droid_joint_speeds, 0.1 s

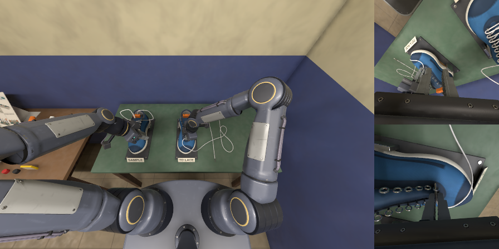R joints -7 52 19 105 -50 32 -43, 441 3 117, 8 20 -98, -96 -26 -13, 4. L joints -3 0 -14 128 9 38 -68, 360 211 272, 25 -38 -89, 75 65 -6, 20. Torso joints 580. Base. Head 0 54. Camera 46 1 804, 59 0 -81, 0 -100 0

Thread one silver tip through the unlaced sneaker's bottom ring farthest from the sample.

[-0.01, 0.00, -0.01, -0.01, 0.01, 0.02, 0.05, 1.00, 0.00, 0.00, 0.00, 0.00, 0.00, 0.00, 0.00, 0.82, 0.000, 0.000, 0.000, 0.00, 0.00, 0.00]
